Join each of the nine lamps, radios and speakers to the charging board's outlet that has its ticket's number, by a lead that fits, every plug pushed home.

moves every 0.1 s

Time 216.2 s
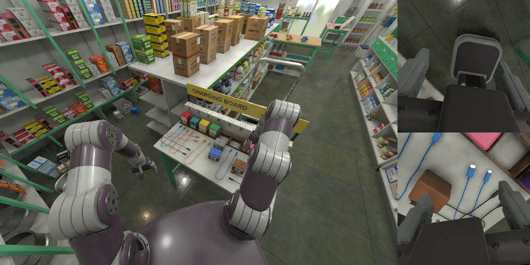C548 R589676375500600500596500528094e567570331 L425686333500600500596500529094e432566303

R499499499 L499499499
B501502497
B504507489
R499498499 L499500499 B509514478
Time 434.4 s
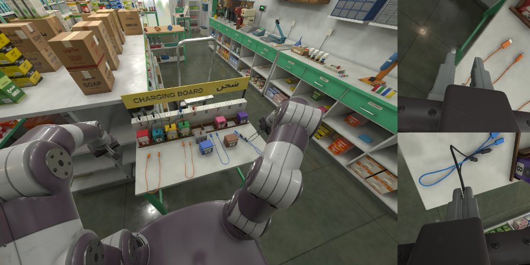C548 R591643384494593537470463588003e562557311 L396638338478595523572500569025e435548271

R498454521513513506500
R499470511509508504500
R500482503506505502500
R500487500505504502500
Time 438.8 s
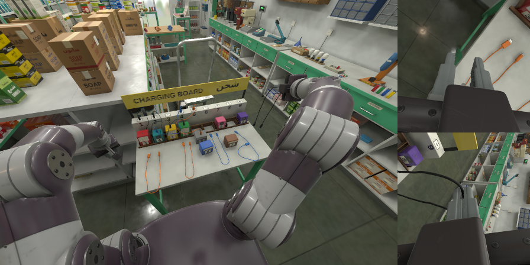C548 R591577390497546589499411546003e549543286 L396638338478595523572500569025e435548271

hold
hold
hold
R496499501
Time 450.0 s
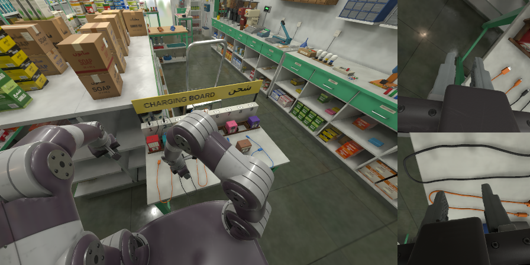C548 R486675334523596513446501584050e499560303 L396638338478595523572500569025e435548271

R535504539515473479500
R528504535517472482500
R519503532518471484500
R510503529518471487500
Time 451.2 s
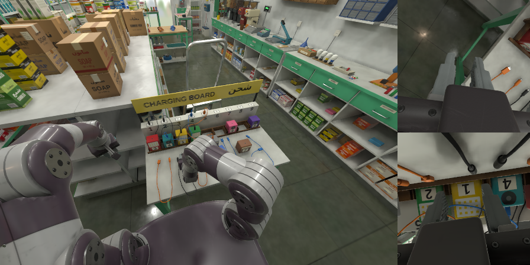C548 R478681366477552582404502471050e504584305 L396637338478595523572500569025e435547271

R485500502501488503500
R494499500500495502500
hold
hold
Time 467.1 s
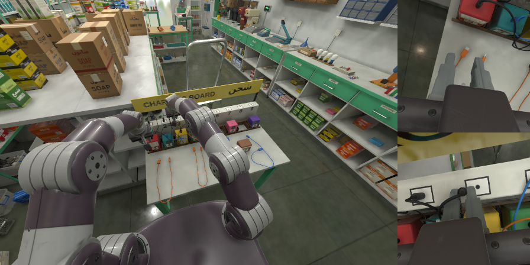C548 R461647417485586549596500529011e503577331 L432637357486594533592500540026e445553276

R514498503
R509499501
R504499500
hold
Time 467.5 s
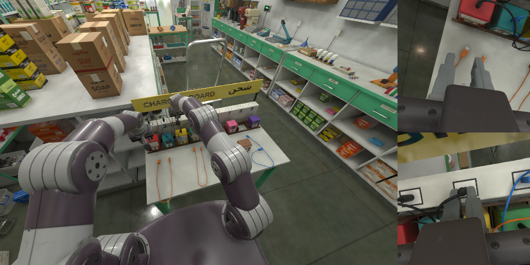C548 R465647418486586549596500529011e505576332 L432637357486594533592500540026e445553276

hold
hold
R501500499
R501501500
R501502500
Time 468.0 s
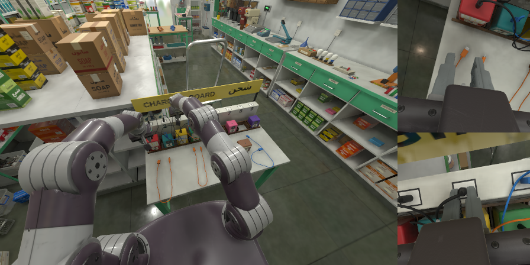C548 R466647419486586549596500529011e505576332 L432637357486594533592500540026e445553276

R501502500
R501502500
R501503500
R501504499
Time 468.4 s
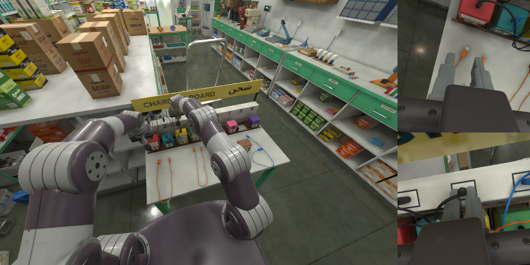C548 R466649419486586549596500529011e505577332 L432637357486594533592500540026e445553276

R500504499
R500504499
R501505499
R501506499
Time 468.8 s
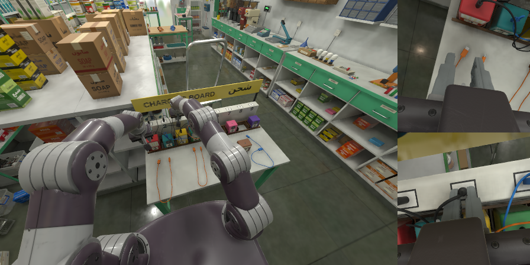C548 R466650420485586549596500529011e504578333 L432637357486593533592500540026e445553276

R501507499
R501509499
R501510499
R501510499
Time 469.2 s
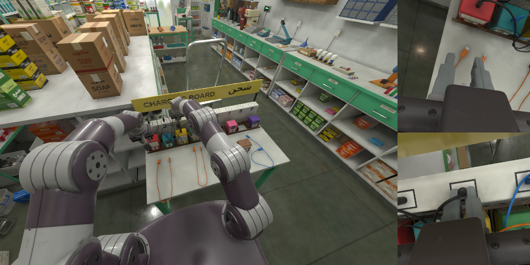C548 R466652420485585550596500529011e504579333 L432637358486593533592500540026e445553277

hold
R501506499
R501504499
R501503499
hold
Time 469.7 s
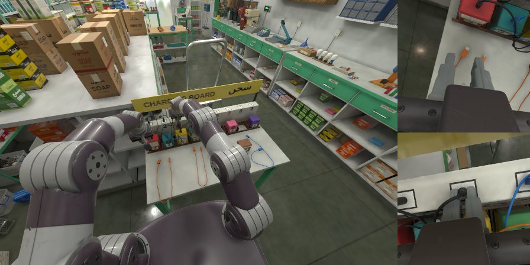C548 R466652420485586549596500529011e504579333 L432637358486594533592500540026e445553277

hold
R501501499499500500515
R501500498
R501499498 L500499499
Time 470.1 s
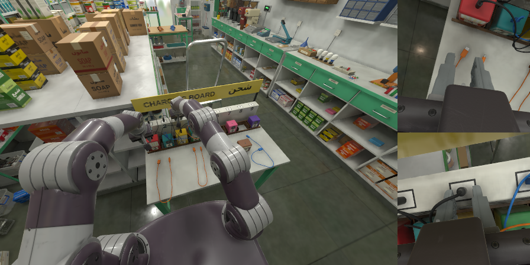C548 R466652419485586548596500529026e505579333 L432637357486594532592500540026e445553276

R501495497 L498498497500499500500
R503487490 L493498495500498500500
R506478482 L490498493500497500500
R515471467498502499500 L492499494
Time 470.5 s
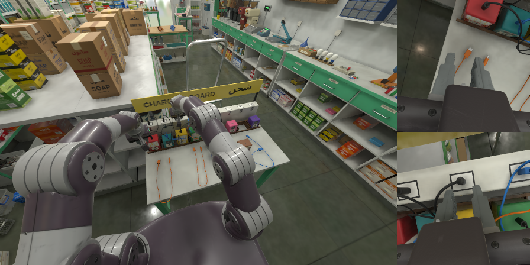C548 R468646414486586549596500529026e506573329 L429637356485594532590500543026e444552275

R525469452496504499500 L496499496
R536476440493506499500 L499499498
R544486434491508498500
R545494436490508498500
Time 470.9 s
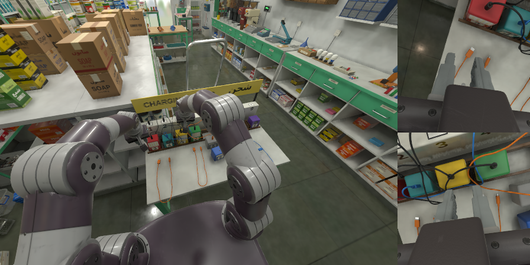C548 R481637392490590543598501521026e515554313 L428637355485594532590500543026e444552275

R540498443490507498500
R527500462493505498500 L500499500501499500500
R514501480496503498500
R505501492 L500500499
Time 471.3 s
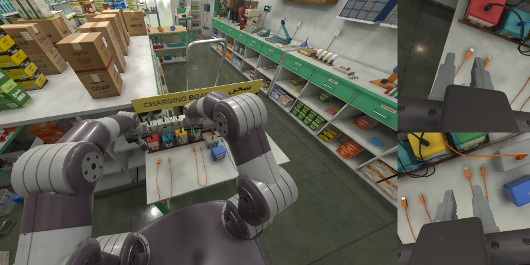C548 R493637375495593536599500514026e522547303 L428637356485593532590499544026e444552275

hold
hold
hold
hold
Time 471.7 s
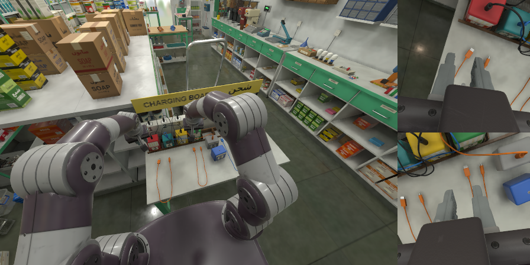C548 R493637375495594535599500514026e522546302 L428637356485593532590499544026e444552275

R501499499 B493494500
B482483500
L503497497500500501500 B472474500
R507497496500500501500 L507495496 B468471500
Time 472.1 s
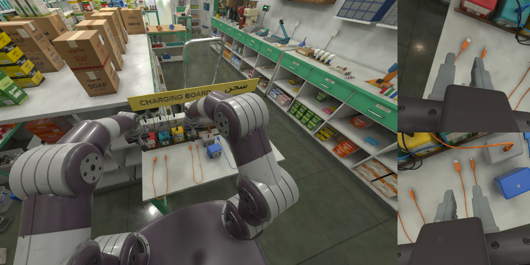C548 R494637374496594535599500514026e521546302 L429637355485593532590500544026e443552275

B471474500
B480482500
hold
hold
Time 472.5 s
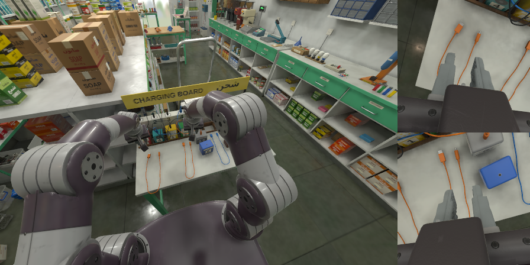C548 R492637376495594535599500514026e520546303 L427636356484593532590500544026e442552276

hold
hold
hold
R503498497
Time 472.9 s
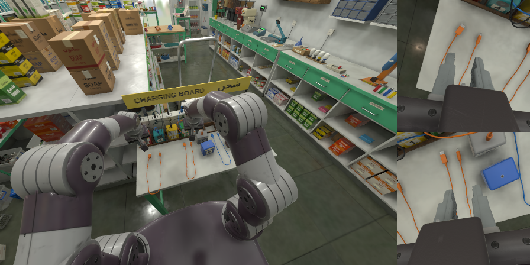C548 R493637375495594535599500514026e522546302 L428637356484593532590500544026e444552275

hold
hold
hold
hold
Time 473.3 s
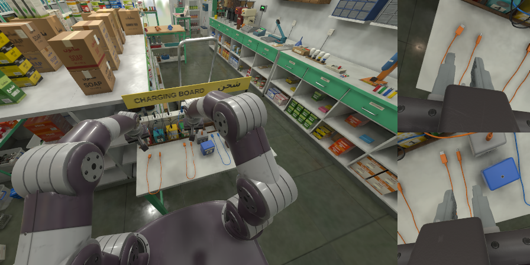C548 R493637375495594534599500514026e522546302 L428637356484593532590500544026e444552275

R505501496500496499514e500501500 L486499490500496500500e496495497
R511503494499491498500e502501500 L469499480499491499500e491492494
R519507491497483497500e509497499 L452499470498486499500
R528511487496476496500 L443500465498482499500
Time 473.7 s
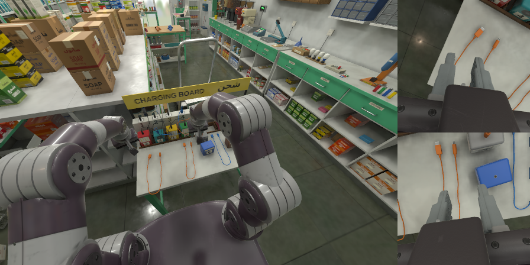C548 R499641373492595531595497532040e524547302 L413638347481594528582499557026e441551272

R538515484495468494500 L446500466498483499500
R545517481495462492500 L456499472498486500500
R548519479494460492500 L475499484499492501500
R549519479494460491500 L491499494
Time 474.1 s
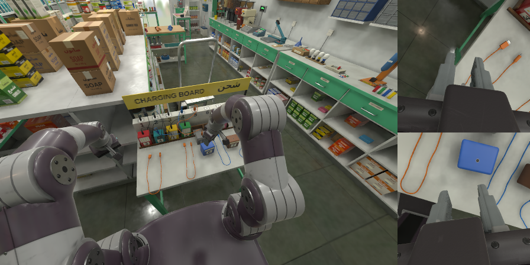C548 R518649365489598518563493577040e532547303 L398638338478595523572499569026e436550269

R549519479494459491500
R549519479494459491500
R546522480494462491500
R542526482495465492500
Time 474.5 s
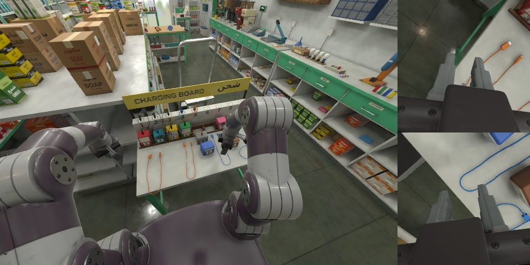C548 R536657358493600506516495599040e538549306 L397638337478595523572500569026e436550269

R534533486496473494500
R525539490497481495500
R514540493498489496500
R505537497500495498500
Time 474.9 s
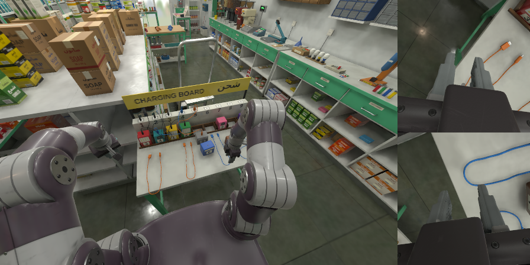C548 R547675353499600499484500599040e543557315 L397638337478595523572500569026e436550269

R501530499
R500522499
R500511499
hold
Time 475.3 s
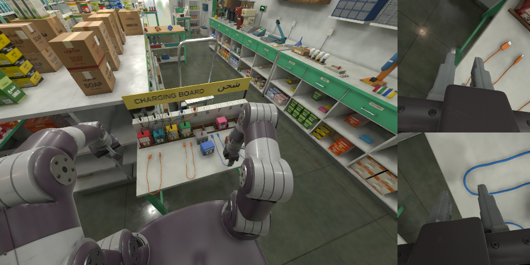C548 R547683353499600500484500599040e543564320 L397638337478595523572500569026e436550269

hold
hold
R500503500500502499478
R500508500500504499500
R499513501500506500500
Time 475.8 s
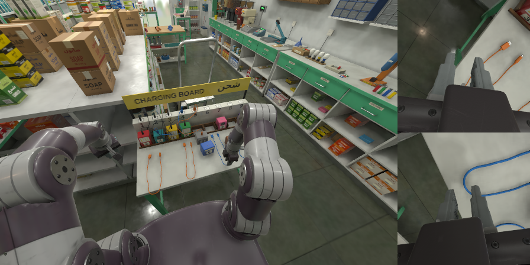C548 R547684353500600500487500599018e543565322 L397638337478595523572500569026e436550269

R499516501500507500500
R500514500500505500500
R500510499501503500500
R500506499
